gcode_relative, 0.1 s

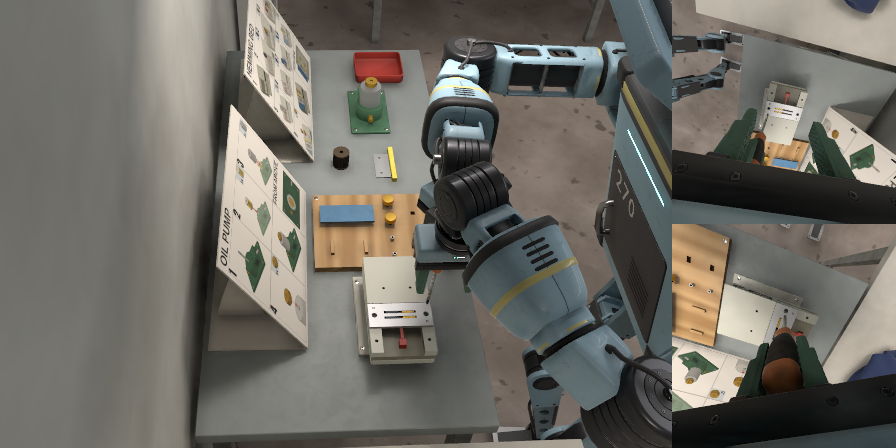R 423 22 252, 2 0 -100, -55 84 -2, 29. L 453 164 348, 0 -10 -100, 100 0 0, 60. Base. Camera 667 791 1193, -5 -66 -75, -100 5 3

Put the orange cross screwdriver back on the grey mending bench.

T1 G91 G1 X1.8 Y-0.1 Z1.0 A-1.4 B-0.8 C4.0 S0.0
